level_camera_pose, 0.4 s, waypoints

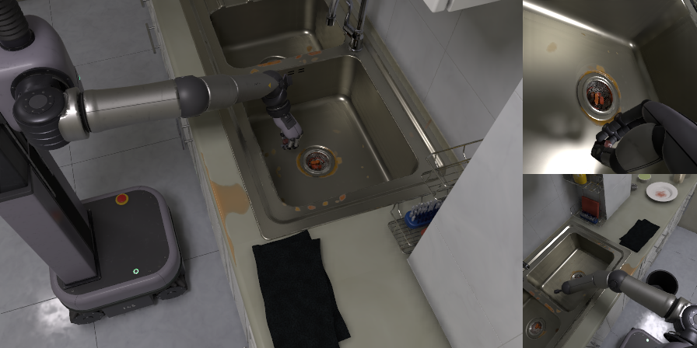R 72 1152 836, -16 98 9, 72 18 -67, 6, tips 13 28 104, 18 45 105, 3 49 106, -10 42 102. Camera 1869, 0 85 53, 100 0 0
R518788459484598509572518433006t500500500i500500500m500500500r500500500

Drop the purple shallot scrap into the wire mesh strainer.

R533791454498600507590505457000t501508497i499497499m501495498r500501500
